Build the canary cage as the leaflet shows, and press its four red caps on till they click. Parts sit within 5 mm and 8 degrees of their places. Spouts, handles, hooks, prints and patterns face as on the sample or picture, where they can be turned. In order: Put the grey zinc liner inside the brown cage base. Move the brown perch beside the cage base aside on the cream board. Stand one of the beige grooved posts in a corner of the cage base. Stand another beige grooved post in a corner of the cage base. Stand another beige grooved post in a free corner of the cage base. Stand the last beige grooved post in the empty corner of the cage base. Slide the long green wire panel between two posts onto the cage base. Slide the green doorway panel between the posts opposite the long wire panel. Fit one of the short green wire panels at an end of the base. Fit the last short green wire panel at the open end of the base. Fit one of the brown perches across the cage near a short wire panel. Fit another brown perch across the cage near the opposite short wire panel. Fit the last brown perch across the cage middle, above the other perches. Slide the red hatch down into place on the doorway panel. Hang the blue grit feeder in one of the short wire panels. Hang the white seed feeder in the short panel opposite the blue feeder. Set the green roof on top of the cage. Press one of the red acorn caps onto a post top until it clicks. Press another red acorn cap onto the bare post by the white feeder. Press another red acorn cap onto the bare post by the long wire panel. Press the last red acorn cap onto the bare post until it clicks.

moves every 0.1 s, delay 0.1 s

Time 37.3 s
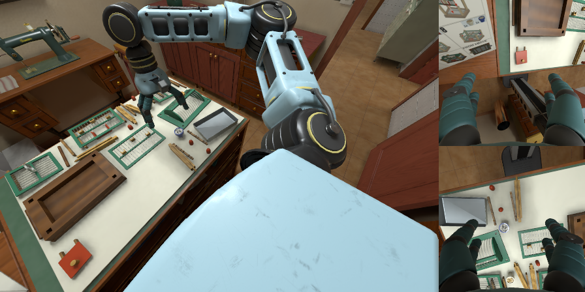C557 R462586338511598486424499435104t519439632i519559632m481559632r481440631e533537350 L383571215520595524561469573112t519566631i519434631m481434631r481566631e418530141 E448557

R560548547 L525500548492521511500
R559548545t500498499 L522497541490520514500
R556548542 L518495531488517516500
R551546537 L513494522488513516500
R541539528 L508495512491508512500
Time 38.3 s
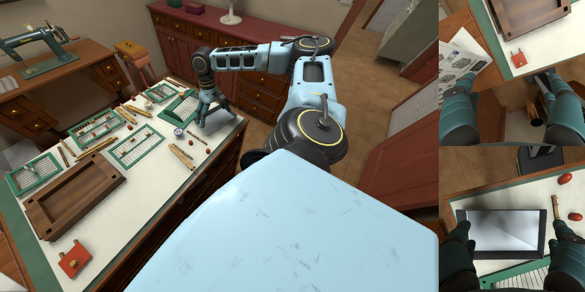C557 R496618365513598483422499437112t519428628i519572628m481572628r481428628e559550346 L393570236500600500586500551112t519566631i519434631m481434631r481566631e416505163 E448557

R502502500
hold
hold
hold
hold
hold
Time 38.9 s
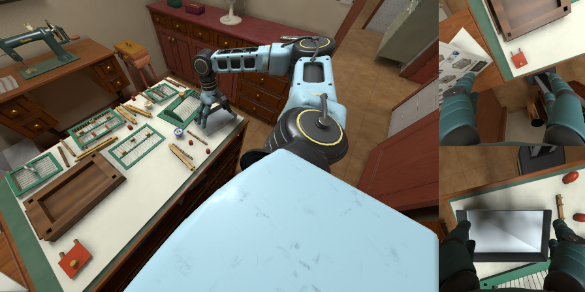C557 R497619365513598483422500437112t519428628i519572628m481572628r481428628e560550346 L393570236500600500586500550112t519566631i519434631m481434631r481566631e417505163 E448557

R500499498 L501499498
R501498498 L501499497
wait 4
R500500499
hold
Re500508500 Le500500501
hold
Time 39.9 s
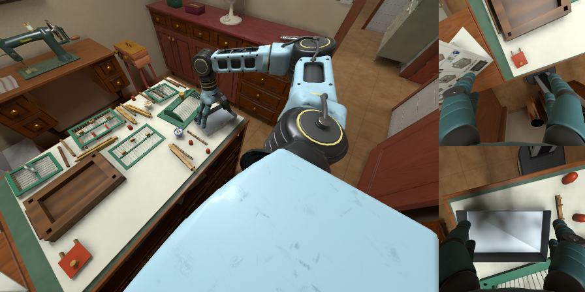C557 R497619365513598483422500437112t519428628i519572628m481572628r481428628e560550346 L393570235500600500586500550112t519566631i519434631m481434631r481566631e417505163 E448557

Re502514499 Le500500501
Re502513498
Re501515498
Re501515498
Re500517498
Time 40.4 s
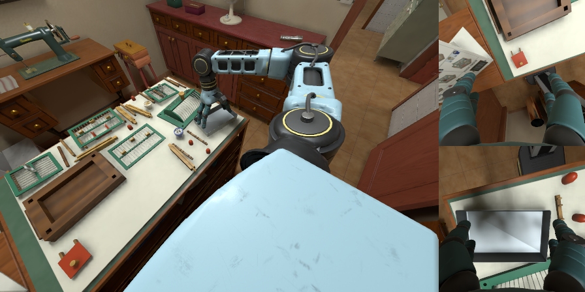C557 R497619365513598483422500437112t519428628i519572628m481572628r481428628e560554346 L393570235500600500586500550112t519566631i519434631m481434631r481566631e417505163 E448557

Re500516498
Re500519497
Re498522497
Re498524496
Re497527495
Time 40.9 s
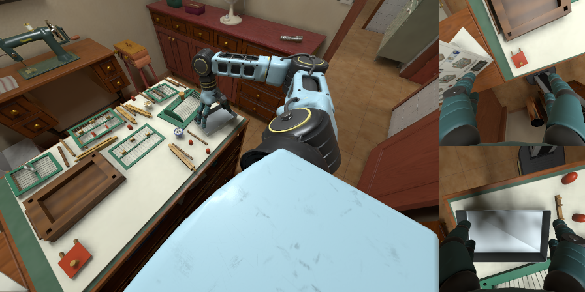C557 R497619365513598483422500437112t519428628i519572628m481572628r481428628e561561345 L393570235500600500586500550112t519566631i519434631m481434631r481566631e417505163 E448557

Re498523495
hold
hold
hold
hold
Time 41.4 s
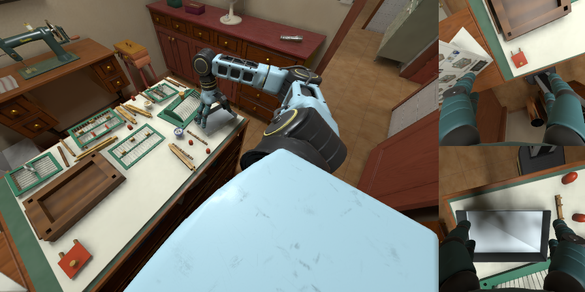C557 R497619365513598483422500437112t519428628i519572628m481572628r481428628e560568343 L393570235500600500586500550112t519566631i519434631m481434631r481566631e417505163 E448557

hold
R501492504505500504500
R502487509510500507500
R503491512512500509500
R503500511511500509500
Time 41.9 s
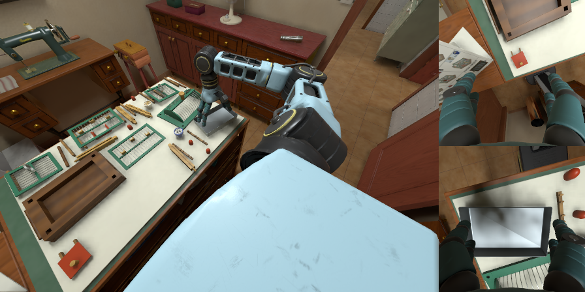C557 R497617367509599489422500437112t519428628i519572628m481572628r481428628e562566343 L393570235500600500586500550112t519566631i519434631m481434631r481566631e417505163 E448557

R503506509509500508500
R502507506506500506500
R501504503504500503500
R501502501
R501501500501500501500
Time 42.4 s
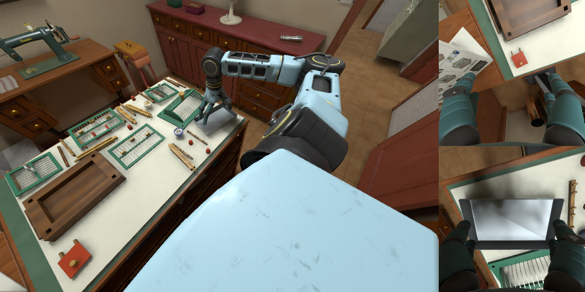C557 R498618370501600499422500437112t519428628i519572628m481572628r481428628e568558341 L393570235500600500586500550112t519566631i519434631m481434631r481566631e417505163 E448557

hold
hold
hold
hold
R500508499
R500517499
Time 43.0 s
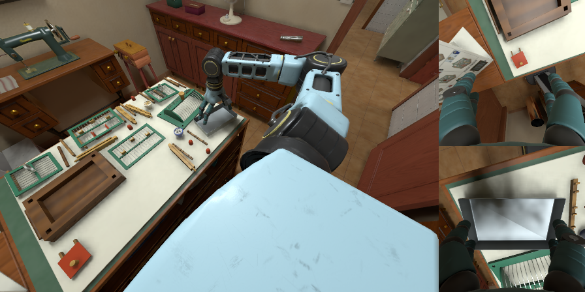C557 R498619371500600500422500437112t519428628i519572628m481572628r481428628e568557341 L393570235500600500586500550112t519566631i519434631m481434631r481566631e417505163 E448557

R501523499
R501523499
R501518499
R500511499t500495497i500505497m500505497r500495497
R500505499501500500500t500483489i500518489m500518489r500482489
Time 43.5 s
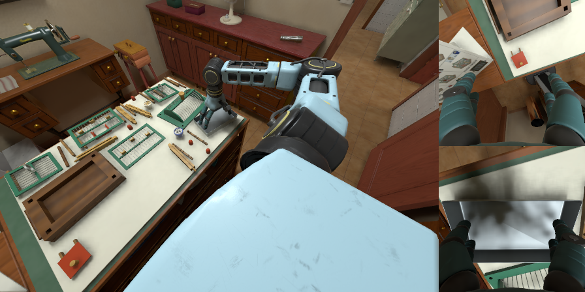C557 R498627371500600500422500437112t519428628i519572628m481572628r481428628e568560341 L393570235500600500586500550112t519566631i519434631m481434631r481566631e417505163 E448557

R500502499t500479485i500522485m500522485r500478485
Rt500483488i500518487m500518487
Rt500480484i500521483m500521483r500481485
Rt500477482i500524480m500524480r500478483
Rt500475478i500527476m500527476r500476480
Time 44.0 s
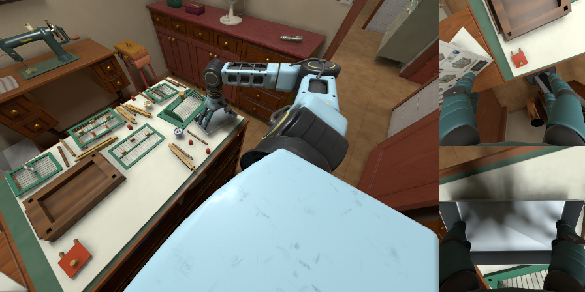C557 R497627371499600500422499437112t518422625i519576626m481576626r481421624e568561341 L393570235500600500586500550112t519566631i519434631m481434631r481566631e417505163 E448557

Rt500473475i500530472m500530472r500474477
Rt500471471i500533468m500533468r500472473
Rt500469467i500535463m500535463r500471469
Rt500468464i500538459m500538459r500469466
Rt500467463i500539455m500540455r500467463
Ri500541450m500541450r500466459
Rt500467462i500542446m500542446r500464455
Rt500467462i500543445m500543445r500463452
R502501499t500466461i500543445m500543445r500462449
Rt500466460r500462447
Rt500466459
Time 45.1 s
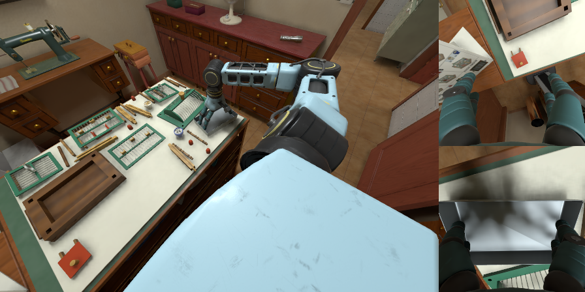C557 R497627371499600499422499437112t518420624i519575626m481575626r481420624e568561341 L393570235500600500586500550112t519566631i519434631m481434631r481566631e417505163 E448557

hold
hold
hold
hold
hold
hold
hold
hold
hold
Rt501466459
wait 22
R501500499
R501496499
R501490499
R501481499
R501475499
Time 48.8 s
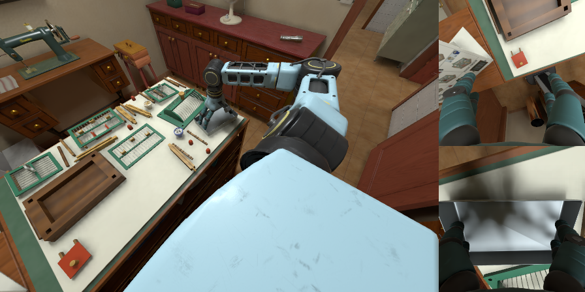C557 R498627371500600500422500437112t519419624i519575626m481575626r481419623e568561341 L393570235500600500586500550112t519566631i519434631m481434631r481566631e417505163 E448557

R501479499
hold
hold
hold
hold
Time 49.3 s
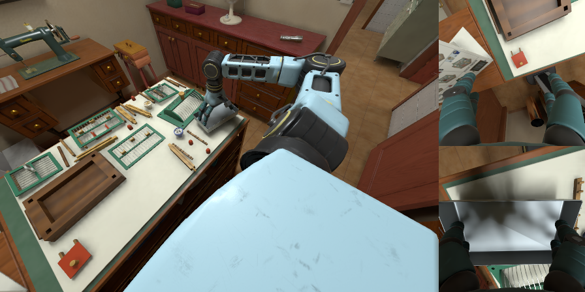C557 R498620371500600500422500437112t519419624i519575626m481575626r481419623e568558341 L393570235500600500586500550112t519566631i519434631m481434631r481566631e417505163 E448557

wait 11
R500497499 L500497498501499500500
R498487501 L498485493502495501500
R494475504 L495471486504490501500
R485463511 L493463472509481500500
R476458517 L492465462515473497500
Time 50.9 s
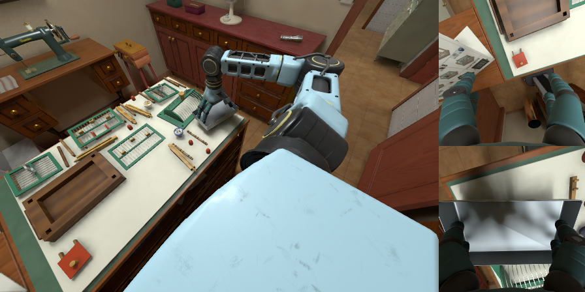C557 R497616371500600500422500437112t519419624i519575626m481575626r481419623e568559341 L392564233499600503583499556112t519566631i519434631m481434631r481566631e418505160 E448557

R470461521 L496478460521472492500
R471467519e455520512 L502493466525476487500
R487480507e479502507 L509506482525487484500
R506492493e509487500 L515513497522499484500e480591480
R523501482e531476494 L519515509518507485500e469599505
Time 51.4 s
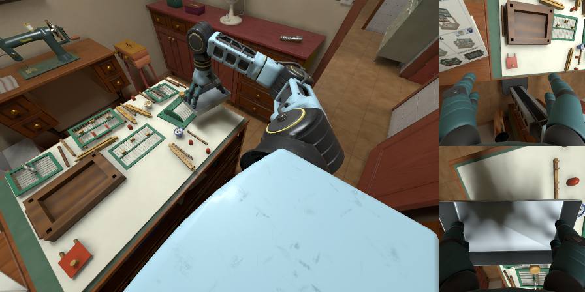C557 R488604378500600500422500437112t518419624i519575626m481575626r481419623e555568346 L391558222508594533560469574112t519566631i519434631m481434631r481566631e421526140 E448557

R530504478e539468490 L524515517512515489500e469578517
R529504478 L526515521506521493500e470559529
R520503484 L528516522497527501500e467543542
L528514520489528508500e464529551
L522512514484524513500e469512546
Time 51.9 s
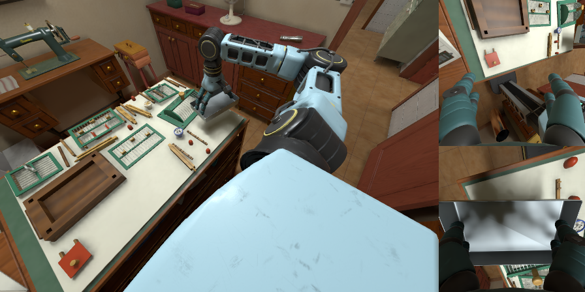C557 R497605371500600501422501437112t518419624i519575626m481575626r481419623e567556342 L400565228527588539571455554112t519566631i519434631m481434631r481566631e410555145 E448557

L516510506482517515500e478497534
L510508498482509516500e486488522
L505506492483504517500e490484516
L501506489483500517500e494476507
Re499501501 L499505488485497515500e498474502
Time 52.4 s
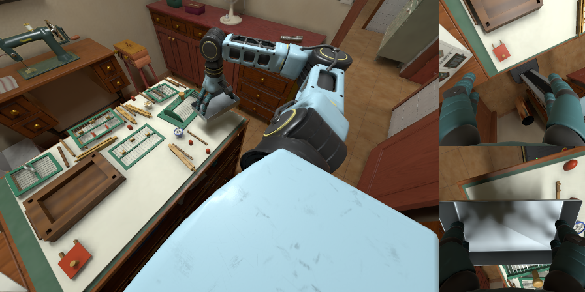C557 R498606371500600500422500437112t518419624i519575626m481575626r481419623e569554341 L405569229512599511587484547112t519566631i519434631m481434631r481566631e401556158 E448557

L498503490489497511500e500480499
Le500489500
hold
hold
Rt502467460
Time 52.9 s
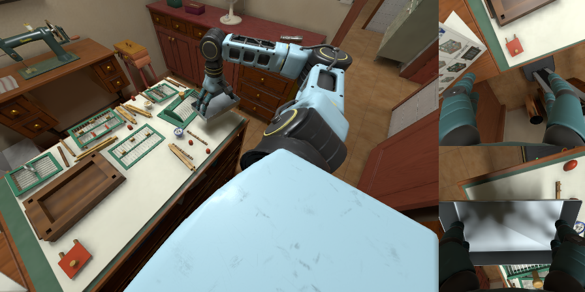C557 R498606371500600500422500437112t518419624i519575626m481575626r481419623e569554342 L404570226500600500587500550112t519566631i519434631m481434631r481566631e400549158 E448557

hold
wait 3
E509500
E533500
E566500
E599500
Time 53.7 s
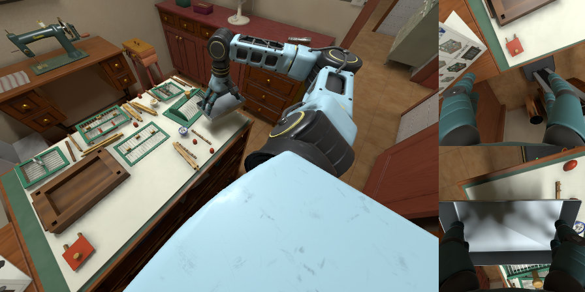C557 R508606371500600500418500443112t519419624i519574626m481574626r481419623e576554336 L404570233500600500590500544112t519566631i519434631m481434631r481566631e395549166 E452557

E624500
E634500
E629500
E608500
E575500
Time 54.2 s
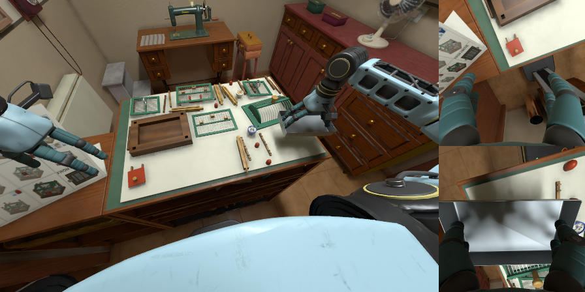C557 R589606339500600500400500504112t519419624i519574626m481574626r481419623e624554270 L424570292500600500598500481112t519566631i519434631m481434631r481566631e376549244 E489557

hold
hold
hold
hold
hold
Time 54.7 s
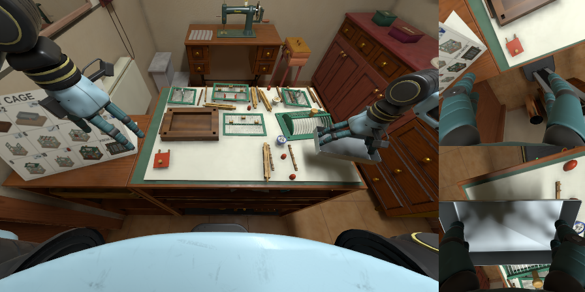C557 R608606320500600500403500524112t519419624i519574626m481574626r481419623e628554246 L437570306500600500592500462112t519566631i519434631m481434631r481566631e381549268 E500557

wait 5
B500504500
B500516500
B500531499
B500544499
B500552499
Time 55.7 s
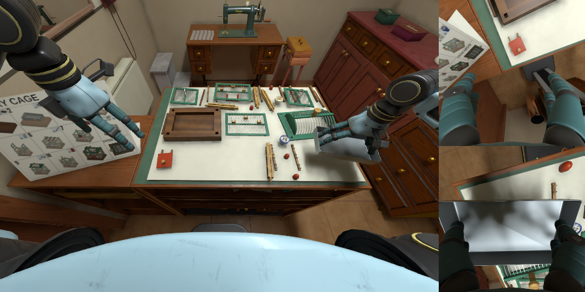C557 R607606320499600500403499524112t519419624i519574626m481574626r481419623e626554246 L436569306499600500592501462112t519566631i519434631m481434631r481566631e377549268 E500557

B501552499
B501545499
B500533500
B500516500
hold
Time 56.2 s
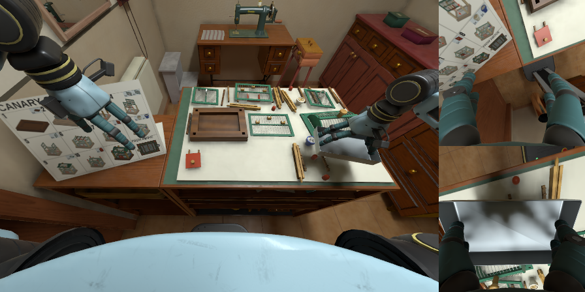C557 R609605320501600500403501524112t519419624i519574626m481574626r481419623e631554245 L438570306501600500592499462112t519566631i519434631m481434631r481566631e383549268 E500557

hold
hold
hold
hold
hold
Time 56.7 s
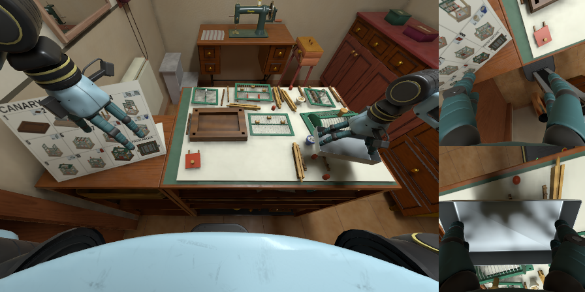C557 R608606320500600500403500524112t519419624i519574626m481574626r481419623e628554246 L437570306500600500592500462112t519566631i519434631m481434631r481566631e380549268 E500557

hold
hold
hold
hold
hold
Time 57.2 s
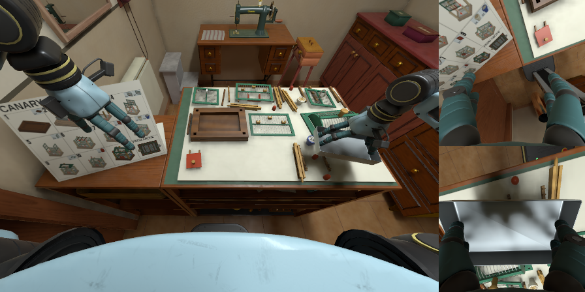C557 R608606320500600500403500524112t519419624i519574626m481574626r481419623e628554246 L437570306500600500592500462112t519566631i519434631m481434631r481566631e380549268 E500557

hold
hold
hold
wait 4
R488493503
R474488509
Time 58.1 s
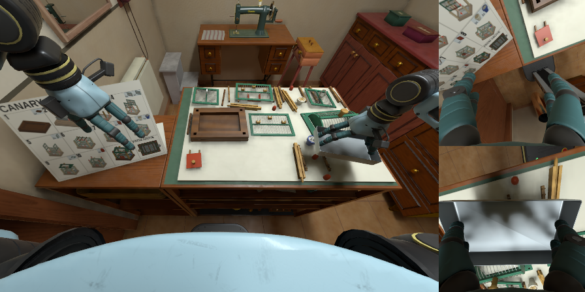C557 R608606320500600500403500524112t519419624i519574626m481574626r481419623e628554246 L437570306500600500592500462112t519566631i519434631m481434631r481566631e381549268 E500557

R455487516
R440489523e479541550
R428493527e474530558
R422496529m500544445e471513561
R420498529e469501560
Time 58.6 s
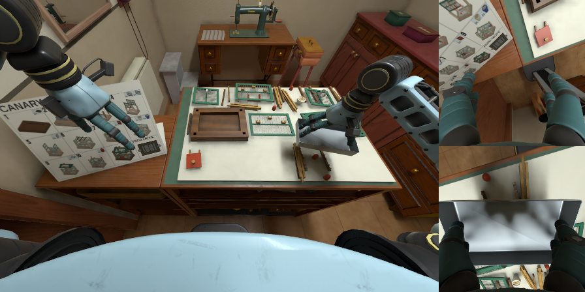C557 R589602328500600500403500524112t519419624i519574626m481574626r481419623e623566259 L437570306500600500592500462112t519566631i519434631m481434631r481566631e381549268 E500557

R420500529501499500500e465496558
R421502529500497501500e460494556
R421504529500496501500e454494554
R421506529500495501500e448497550
R421507529501494501500
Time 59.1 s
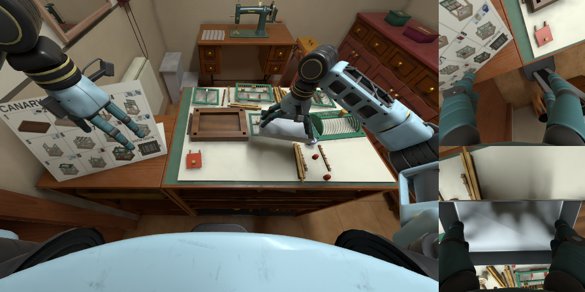C557 R558603340501600499402501521112t519419624i519574626m481574626r481419623e609566283 L437570306500600500592500462112t519566631i519434631m481434631r481566631e381549268 E500557

R421508529501493501500
R421510528501492502500
R421512528500492502500
R422514528500491502500
R425516527501491502500
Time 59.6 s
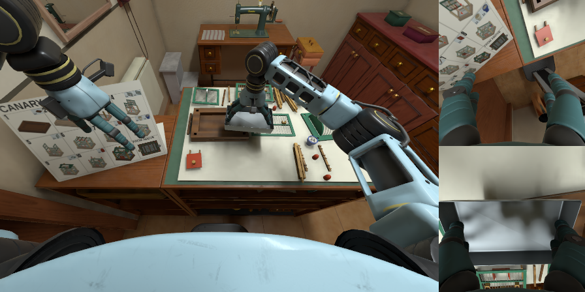C557 R527607352500600498401500512112t519419624i519574626m481574626r481419623e584566299 L437570306500600500592500462112t519566631i519434631m481434631r481566631e381549268 E500557

R430518525501491502500
R445518519501493502500
R462517513501494502500
R477514508
R487511505
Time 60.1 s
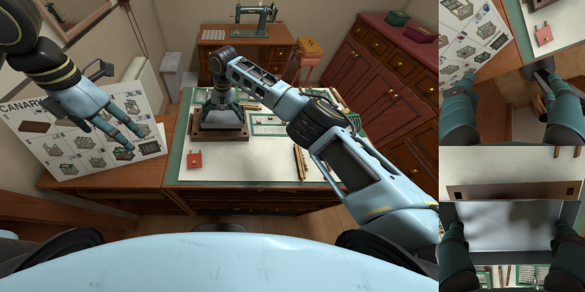C557 R503613360499600498400499501112t519419624i519574626m481574626r481419623e556563304 L437570306500600500592500462112t519566631i519434631m481434631r481566631e381549267 E500557

R494507502501499501500
R497504500
hold
hold
hold
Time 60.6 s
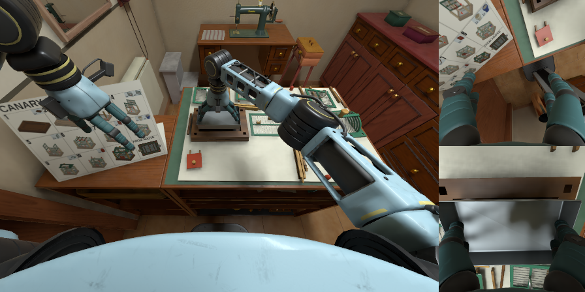C557 R500616362498600499400498500112t519419624i519574626m481574626r481419623e551563303 L437570306500600500592500462112t519566631i519434631m481434631r481566631e381549268 E500557

hold
R501499499
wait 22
R504502499501500500500
R506505499502499500500
R506505499
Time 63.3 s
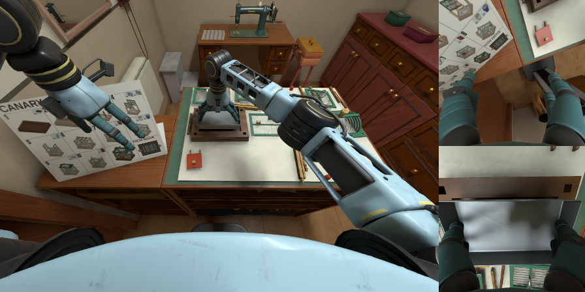C557 R500616362498600499400498500112t519419624i519574626m481574626r481419623e551563303 L437570306500600500592500462112t519566631i519434631m481434631r481566631e381549268 E500557

hold
R503501498
hold
hold
hold
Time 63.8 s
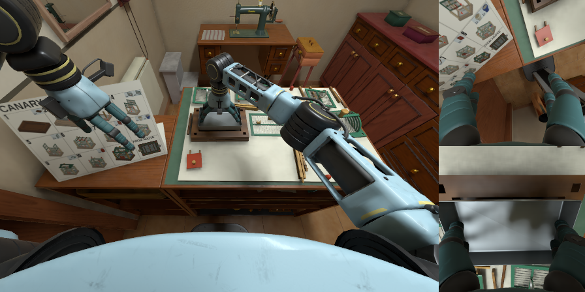C557 R502618362498600501400498499112t519419624i519574626m481574626r481419623e553565303 L437570306500600500592500462112t519566631i519434631m481434631r481566631e381549268 E500557

hold
hold
R503498499
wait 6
Rt503467459
hold
hold
Rt503467460
hold
hold
hold
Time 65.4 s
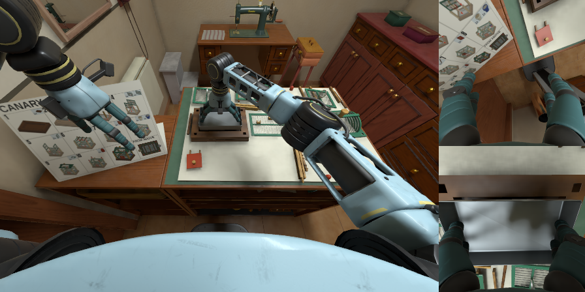C557 R502618362498600500400498499112t519419623i519574626m481574626r481419623e553565303 L437570306500600500592500462112t519566631i519434631m481434631r481566631e381549268 E500557

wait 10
R501499498
R500500498
R499500498501500499500
hold
R499500498
R500501499
R501503499
R502505499
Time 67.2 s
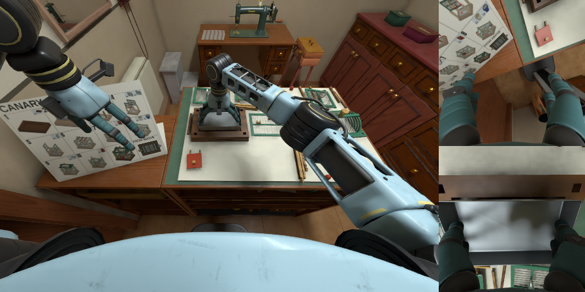C557 R501618362499600501400499499112t519419623i519574626m481574626r481419623e552565303 L437570306500600500592500462112t519566631i519434631m481434631r481566631e381549268 E500557

R502506499
R501506499
R501505498
R501503498
hold
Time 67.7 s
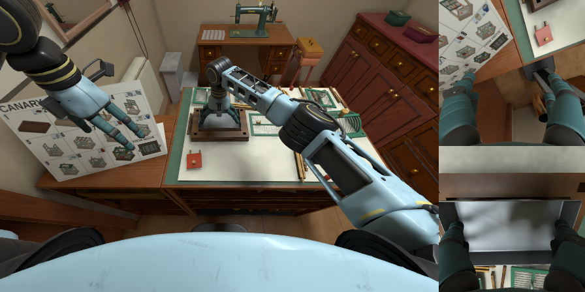C557 R501621362499600501400499499112t519419623i519574626m481574626r481419623e552566303 L437570306500600500592500462112t519566631i519434631m481434631r481566631e381549268 E500557

hold
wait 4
R501502499
R501504499
R501507498
R501507498
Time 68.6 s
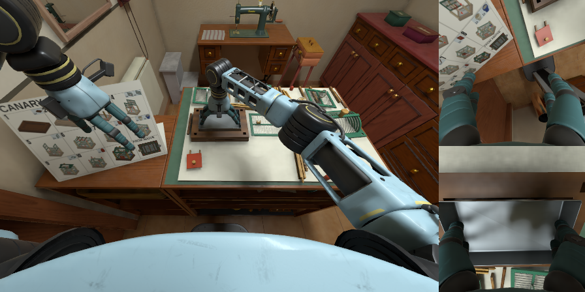C557 R501622362499600501400499499112t519419623i519574626m481574626r481419623e552566303 L437570306500600500592500462112t519566631i519434631m481434631r481566631e381549268 E500557

R501505498
hold
hold
hold
R501501499
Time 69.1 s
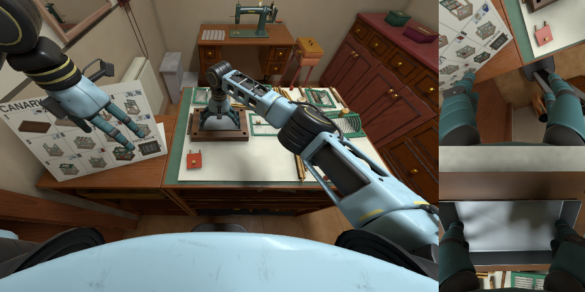C557 R501624362498600501400498499112t519419624i519574626m481574626r481419623e551567303 L437570306500600500592500462112t519566631i519434631m481434631r481566631e381549268 E500557

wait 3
R501500499t501493494i500511494m500511494r500492493
R501498499t500501499i500501499m500501499r500502500
R501494499t500503501i500499501m500499501r500505503
R501488499t500508504i500497501m500498501r500508504
R501479498t500516508i500479508m500479508r500521509
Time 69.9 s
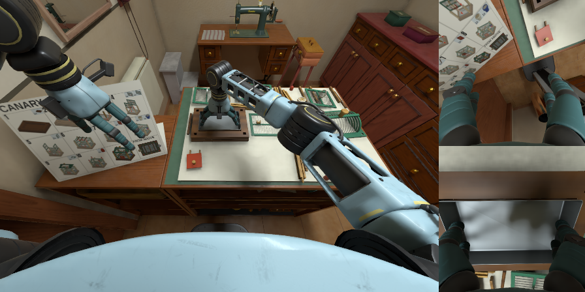C557 R502623362499600501400499499112t519421624i519575626m481575626r481422624e551567302 L437570306500600500592500462112t519566631i519434631m481434631r481566631e381549268 E500557

R501472498t500528509i500458509m500458509r500540510
R501466498t500501501i500501500m500501500r500501501e503483503
R501464499i500513495m500513495r500490497
R501473498
R501483498
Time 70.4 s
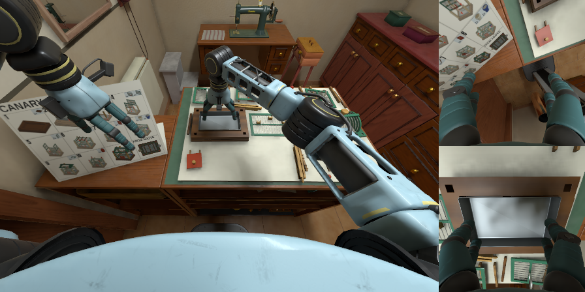C557 R501612362499600502400499499112t519431629i519565631m481565631r481434630e553562304 L437570306500600500592500462112t519566631i519434631m481434631r481566631e381549268 E500557

hold
hold
hold
hold
R509492508509503500500
R518485517518505500500
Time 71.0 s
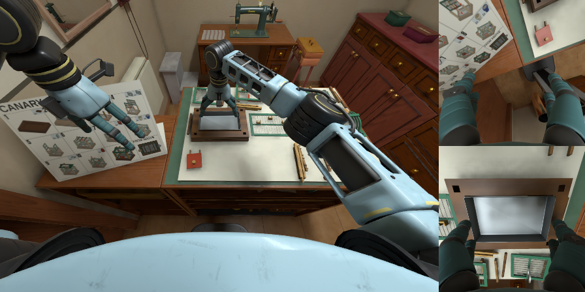C557 R501609362499600502400499499112t519428628i519571628m481572628r481428628e553560304 L437570306500600500592500462112t519566631i519434631m481434631r481566631e381549268 E500557

R530479528529507500500
R538476534537507500500
R542473537541506499500
R544470537544503498500
R545466535544500497500
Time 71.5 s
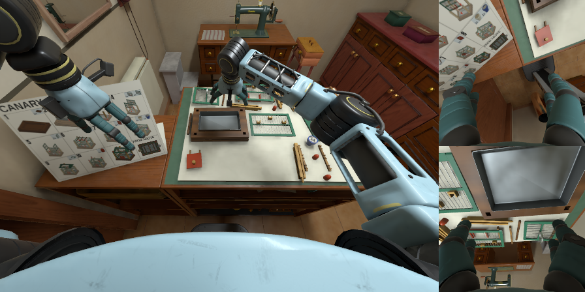C557 R514600375502590543400499507112t519428628i519571628m481572628r481428628e569561304 L437570306500600500592500462112t519566631i519434631m481434631r481566631e381549268 E500557

R546463532544497496500
R546460527544494494500e552499481
R545459523543491492500
R544457518542487489500
R543457513540484487500
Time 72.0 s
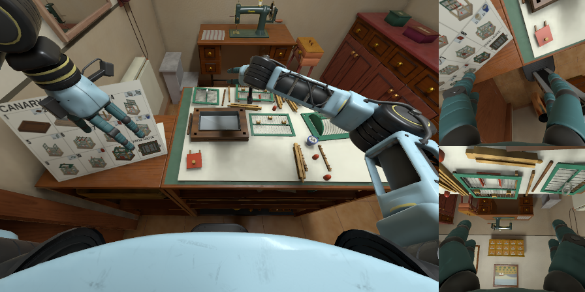C557 R532585389503550586400503501112t519428628i519571628m481572628r481428628e590561298 L437570306500600500592500462112t519566631i519434631m481434631r481566631e381549268 E500557

R541459508537481484500
R540462503534478481500
R538466498530475478500
R537471493526473476500
R536479489521472474500
